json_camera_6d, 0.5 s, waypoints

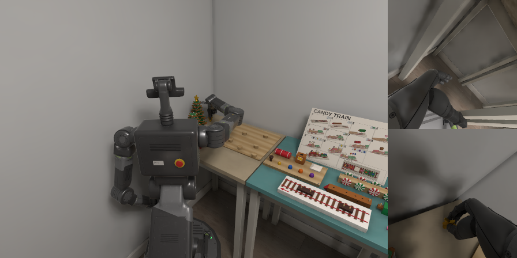R 135 -92 1754, 5 87 49, 11 -49 87, 2, tips 15 40 124, 23 57 125, 6 57 125, -10 40 61, -21 39 55. L -77 510 1509, 95 27 -13, -18 17 -97, 96, tips 15 12 123, 21 -106 124, 4 -106 125, -13 -107 122, -28 -104 102. Base. Camera 1670, -6 -87 -49
{"right": {"position": [0.135, -0.092, 1.754], "rotation": [-0.993, -0.006, 0.120, 0.108, -0.490, 0.865], "gripper": 0.002, "thumb": [0.015, 0.040, 0.124], "index": [0.023, 0.057, 0.125], "middle": [0.006, 0.057, 0.125], "ring": [-0.010, 0.040, 0.061], "little": [-0.021, 0.039, 0.055]}, "left": {"position": [-0.077, 0.510, 1.509], "rotation": [0.238, -0.947, -0.216, -0.182, 0.175, -0.968], "gripper": 0.096, "thumb": [0.015, 0.012, 0.123], "index": [0.021, -0.106, 0.124], "middle": [0.004, -0.106, 0.125], "ring": [-0.013, -0.107, 0.122], "little": [-0.028, -0.104, 0.102]}, "base": [0.000, 0.000, 0.000]}

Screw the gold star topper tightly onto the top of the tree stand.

{"right": {"position": [0.136, -0.158, 1.715], "rotation": [-0.998, 0.041, 0.038, 0.013, -0.490, 0.871], "gripper": 0.000, "thumb": [0.018, 0.066, 0.111], "index": [0.021, 0.042, 0.119], "middle": [0.005, 0.044, 0.118], "ring": [-0.010, 0.040, 0.057], "little": [-0.021, 0.039, 0.053]}, "left": {"position": [-0.077, 0.510, 1.509], "rotation": [0.237, -0.947, -0.218, -0.182, 0.177, -0.967], "gripper": 0.096, "thumb": [0.015, 0.012, 0.123], "index": [0.021, -0.106, 0.124], "middle": [0.004, -0.106, 0.125], "ring": [-0.013, -0.107, 0.122], "little": [-0.028, -0.104, 0.102]}, "base": [0.000, 0.000, 0.000]}
